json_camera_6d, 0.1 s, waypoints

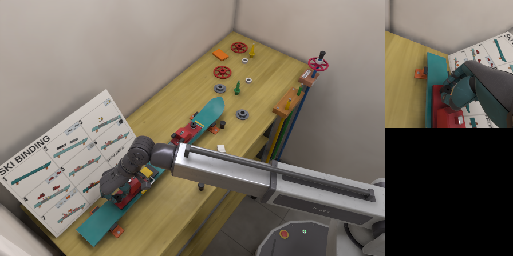R -247 229 1008, 0 61 79, -94 27 -21, 16, tips 15 30 122, 23 61 122, 6 62 123, -8 28 65, -17 31 56. Base. Camera 1019, 0 -61 -79
{"arm": {"position": [-0.247, 0.229, 1.008], "rotation": [0.340, 0.744, -0.575, -0.940, 0.267, -0.211], "gripper": 0.016, "thumb": [0.015, 0.030, 0.122], "index": [0.023, 0.061, 0.122], "middle": [0.006, 0.062, 0.123], "ring": [-0.008, 0.028, 0.065], "little": [-0.017, 0.031, 0.056]}, "base": [0.000, 0.000, 0.000]}

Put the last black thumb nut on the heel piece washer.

{"arm": {"position": [-0.246, 0.231, 1.011], "rotation": [0.340, 0.745, -0.574, -0.940, 0.267, -0.210], "gripper": 0.001, "thumb": [0.016, 0.041, 0.119], "index": [0.023, 0.057, 0.122], "middle": [0.006, 0.056, 0.121], "ring": [-0.008, 0.029, 0.063], "little": [-0.016, 0.031, 0.057]}, "base": [0.000, 0.001, 0.000]}
